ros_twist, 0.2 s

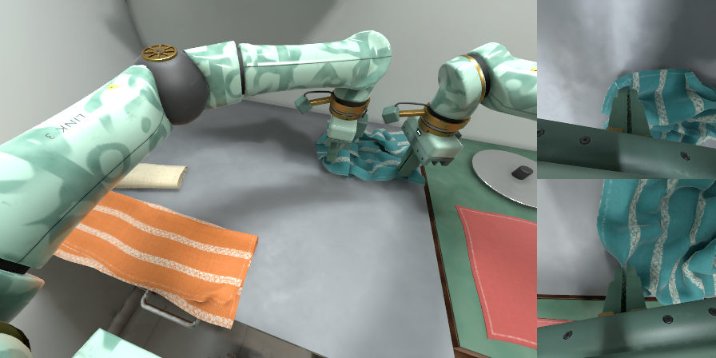R 637 -168 823, 3 0 -100, 96 28 3, 2. L 625 -4 830, 3 0 -100, 100 1 3, 2. Base. Head 18 50. Camera 230 24 1179, 61 20 -77, 31 -95 0

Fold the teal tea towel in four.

right_twist: {linear: {x: -0.042, y: 0.009, z: 0.115}, angular: {x: -0.01, y: -0.13, z: -0.19}}
right_gripper: {position: 0.003}
left_twist: {linear: {x: -0.032, y: 0.039, z: 0.132}, angular: {x: -0.01, y: -0.14, z: -0.04}}
left_gripper: {position: 0.003}
cmd_vel: {linear: {x: 0.000, y: 0.000}, angular: {z: 0.00}}
head: {pan: 0.00, tilt: 0.00}
